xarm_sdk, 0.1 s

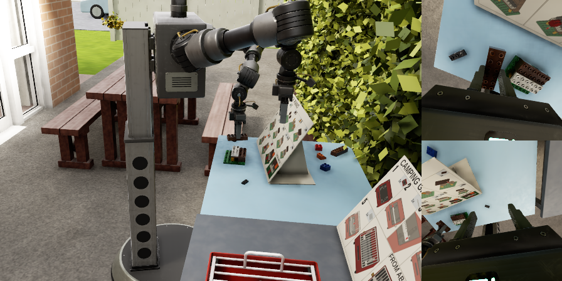R 394 -300 318, 0 0 -100, -29 -96 0, 70. L 336 125 71, 0 1 -100, 0 -100 -1, 31. Base. Camera -80 -1591 804, 15 90 -40, 99 -15 3
right.set_servo_cartesian([394.0, -299.6, 317.6, -179.9, 0.1, -16.6])
right.set_gripper_position(540)
left.set_servo_cartesian([335.8, 124.8, 71.0, -179.6, -0.3, -0.1])
left.set_gripper_position(236)
base.move(0.0, 0.0, 0.0)

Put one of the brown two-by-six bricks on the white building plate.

right.set_servo_cartesian([394.2, -300.0, 317.5, -179.9, 0.2, -16.6])
left.set_servo_cartesian([335.9, 113.3, 81.8, -179.6, -0.3, 7.4])
left.set_gripper_position(1)
